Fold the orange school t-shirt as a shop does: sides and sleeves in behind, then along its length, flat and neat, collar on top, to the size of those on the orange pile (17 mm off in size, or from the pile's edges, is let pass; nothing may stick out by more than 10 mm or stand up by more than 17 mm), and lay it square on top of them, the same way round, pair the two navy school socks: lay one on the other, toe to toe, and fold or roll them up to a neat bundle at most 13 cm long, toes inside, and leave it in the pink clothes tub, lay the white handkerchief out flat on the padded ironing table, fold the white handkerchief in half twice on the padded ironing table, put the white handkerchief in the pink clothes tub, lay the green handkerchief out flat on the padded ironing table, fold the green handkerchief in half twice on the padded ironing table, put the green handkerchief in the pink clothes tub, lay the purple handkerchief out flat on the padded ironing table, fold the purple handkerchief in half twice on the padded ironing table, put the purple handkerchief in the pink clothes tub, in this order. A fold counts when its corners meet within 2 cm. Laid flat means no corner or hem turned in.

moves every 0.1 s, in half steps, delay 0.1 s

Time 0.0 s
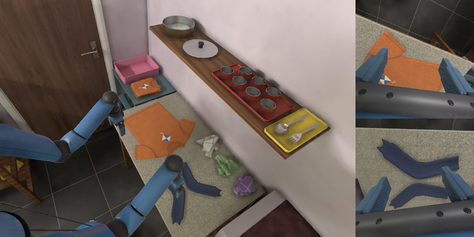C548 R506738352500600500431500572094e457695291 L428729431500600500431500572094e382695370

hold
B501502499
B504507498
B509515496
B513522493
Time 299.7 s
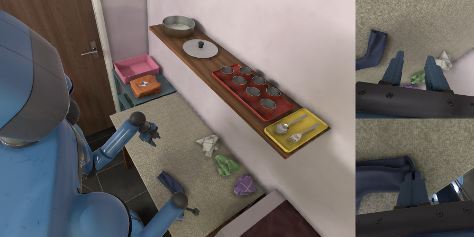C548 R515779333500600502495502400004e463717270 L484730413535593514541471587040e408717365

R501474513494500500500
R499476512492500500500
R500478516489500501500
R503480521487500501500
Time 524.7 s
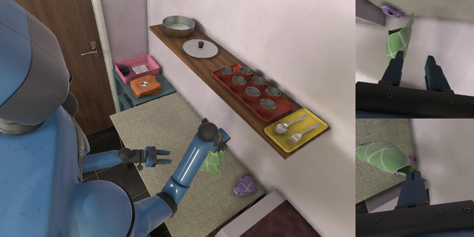C548 R563688382549581532568442545002e498695317 L503733391593531519481499598040e373703355

hold
hold
hold
hold
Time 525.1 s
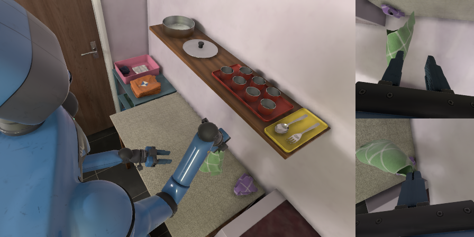C548 R563689382549581532568442545002e498695317 L503733391593531519481499598040e374703355

hold
hold
hold
hold
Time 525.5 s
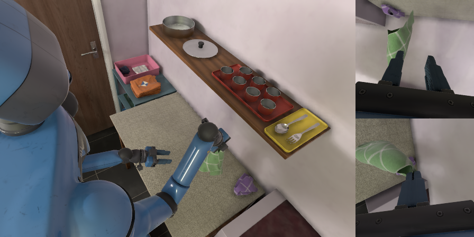C548 R563689382549581532568442545002e498695317 L503733391593531519481499598040e374703355

hold
hold
hold
hold
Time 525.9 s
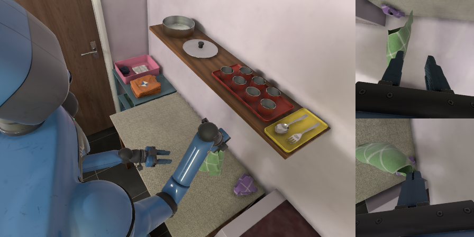C548 R563689382549581532568442545002e498695317 L503733391593531519481499598040e374703355

hold
hold
hold
hold
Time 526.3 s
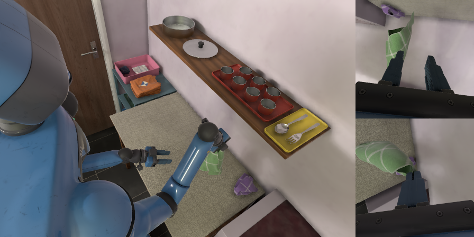C548 R563689382549581532568442545002e498695317 L503733391593531519481499598040e374703355

hold
hold
hold
hold
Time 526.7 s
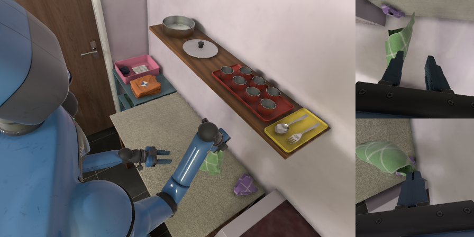C548 R563689382549581532568442545002e498695317 L503733391593531519481499598040e374703355

hold
hold
hold
hold
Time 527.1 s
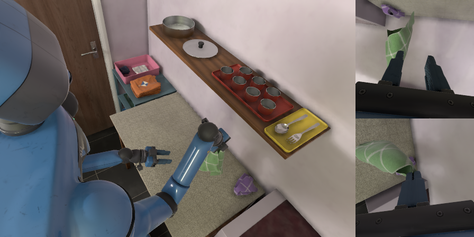C548 R563689382549581532568442545002e498695317 L503733391593531519481499598040e374703355

hold
hold
hold
hold
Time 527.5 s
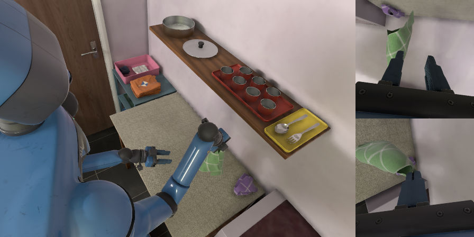C548 R563689382549581532568442545002e498695317 L503733391593531519481499598040e374703355

hold
hold
hold
hold
hold
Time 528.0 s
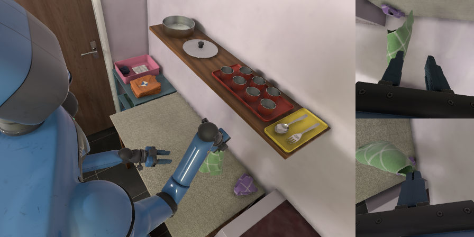C548 R563689382549581532568442545002e498695317 L503733391593531519481499598040e374703355

hold
hold
hold
hold
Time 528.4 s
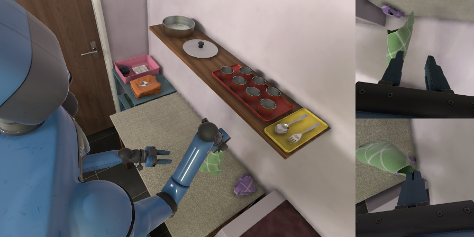C548 R563689382549581532568442545002e498695317 L503733391593531519481499598040e374703355

hold
hold
hold
hold
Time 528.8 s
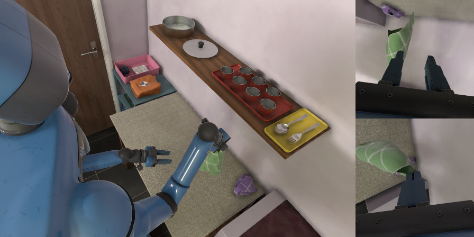C548 R563689382549581532568442545002e498695317 L503733391593531519481499598040e374703355

hold
hold
hold
hold
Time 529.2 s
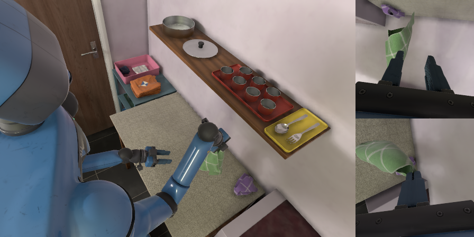C548 R563689382549581532568442545002e498695317 L503733391593531519481499598040e374703355

hold
R498500508502504500500 L505504503500494500500
R496500516504508501500 L512502503500490498500
R496500517504510501500 L514500501501488496500
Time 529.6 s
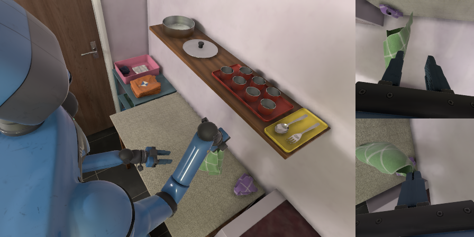C548 R563689384549581531569441542002e498694318 L505733391593531522477499597040e374703358

R496500517504510501500 L512500501501488496500
R496500517503510503500 L514502501501488496500
R495500519505510503500 L516500502501486496500
R495500521505512503500 L518500502501484496500
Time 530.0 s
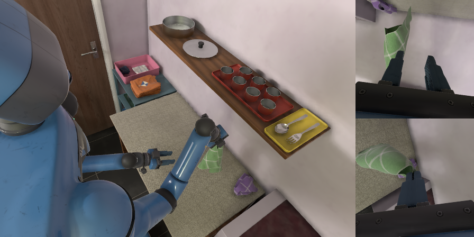C548 R562689388550581530573442535002e498693320 L508734392591528530469499595040e375704361

R494502523505514503500 L519500505503482497503
R493502529507516504500 L523500506503478495500
R493502535509518504500 L527500507504474493500
R493502537509520504500 L529500507504472493500
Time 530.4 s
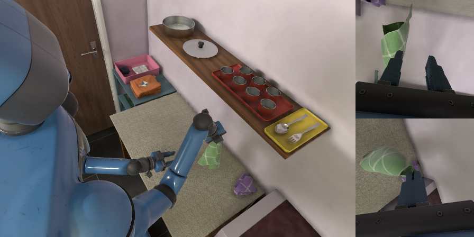C548 R560689394551581528578442524002e497692323 L512734393586524544455498589043e381706367

R491502537509520504500 L528500505502472492500
R491502537509520504500 L526500504502472492500
R491502537509520504500 L528502503503472495500
R490500541509522504500 L532504502505472495500
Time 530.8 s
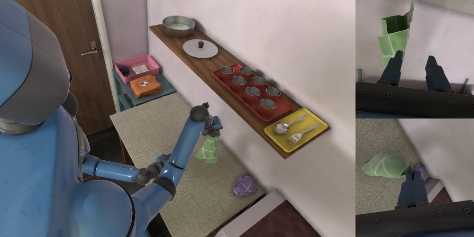C548 R559690402553581525583444507002e496688329 L519734394576518563436500577043e394709369

R489502545510524502500 L536504503507472496500
R490502547512524503500 L537506501507472496500
R490502547511524505500 L537506501507472496500
R489502545511524505500 L537504501507470496500
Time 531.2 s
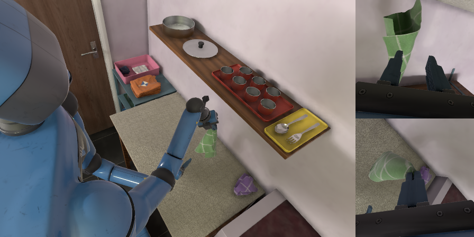C548 R556691412554581522584447487002e495683335 L527735394561511578421499561043e412710366

R489502545514522503500 L535504499505470495500
R489502545514522503500 L536506497505472495500
R490502541509520504500 L531504500507476496500
R495500521505512503500 L516500500503486497500
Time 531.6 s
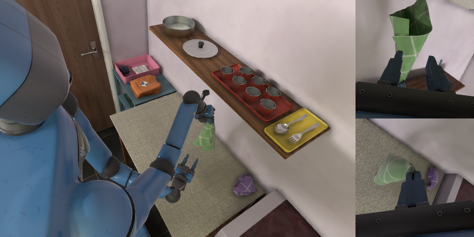C548 R554691422555581519582452468002e494676342 L535736394542504590409499543043e435707360

hold
hold
hold
hold
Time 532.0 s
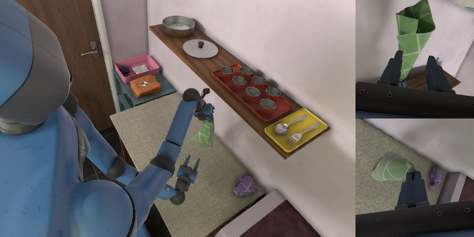C548 R554691424555581518581453464002e494674344 L536736394539503592408500539043e441704359

R500500500
hold
hold
hold
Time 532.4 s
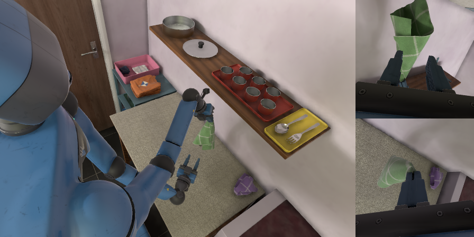C548 R554692424555581518581453465002e494674344 L536737394539503592408500539043e441704359

hold
hold
hold
hold
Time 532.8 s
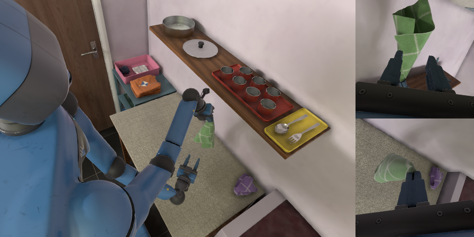C548 R553691424555581518581453465002e494674344 L536736394539503592408500539043e441704359

L500500500
hold
hold
hold
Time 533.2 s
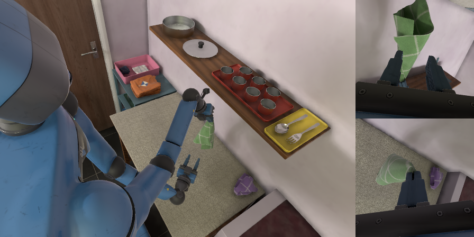C548 R554692424555581518581453465002e494674344 L536737394539503592408500539043e441704359

hold
hold
hold
hold
